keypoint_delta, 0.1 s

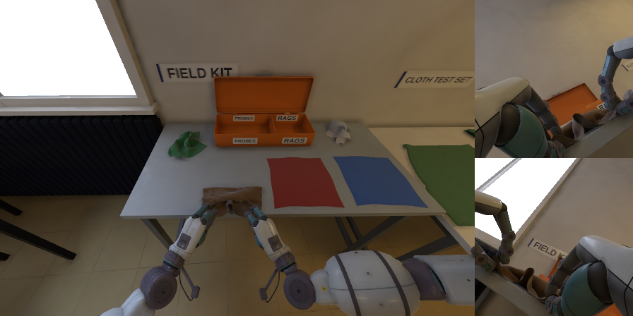R 47 608 296, -37 50 78, -22 -87 45, 0, tips 22 51 151, 30 68 153, 6 67 152. L -95 603 300, 38 50 78, -21 87 -45, 7, tips 22 -44 154, 30 -72 154, 6 -71 154. Base. Head 0 45. Camera 1445, 0 71 71, 100 0 0

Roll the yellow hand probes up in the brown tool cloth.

R500497502500502497500502498t502515494i499489496m500498499 L501497502500496503497508496t499494499i500505500m500505500
